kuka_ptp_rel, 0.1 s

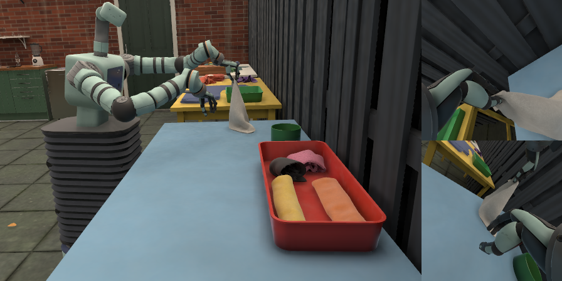R joints 61 50 -35 97 99 -73 8, 580 -113 123, 9 15 -98, 51 84 17, 29, tips 13 19 104, 18 60 106, 3 60 106. L joints 92 34 -52 77 71 -120 114, 685 115 232, 22 10 -97, -87 -42 -24, 1, tips 14 -29 105, 19 -42 106, 4 -43 106. Torso joints 189. Base. Camera 771 -1546 425, -12 95 -29, 99 12 -4

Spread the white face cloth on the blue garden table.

R: GRIP(28.8)
L: PTP_REL {A1 0.19, A2 -0.02, A3 0.02, A4 0.07, A5 0.01, A6 -0.10, A7 -0.21}
L: GRIP(0.0)
